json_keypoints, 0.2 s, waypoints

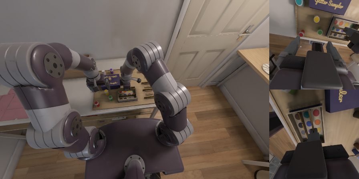R 420 1 73, 0 7 -100, 100 -2 0, 1. L 379 167 183, 0 0 -100, 0 -100 0, 94. Base. Camera 10 -8 745, 51 -7 -86, -13 -99 0
{"right": {"points": [419.6, -7.1, 193.0, 409.4, 1.2, 73.2, 430.7, 0.8, 73.3]}, "left": {"points": [379.4, 166.9, 302.8, 379.2, 109.8, 182.9, 379.3, 223.8, 182.8]}, "base": [0.0, 0.0, 0.000]}

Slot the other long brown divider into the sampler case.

{"right": {"points": [418.9, -10.5, 189.2, 409.2, -2.1, 69.5, 429.5, -2.5, 69.5]}, "left": {"points": [379.3, 166.7, 302.8, 379.2, 109.8, 182.8, 379.2, 223.8, 182.8]}, "base": [0.1, 0.0, 0.000]}
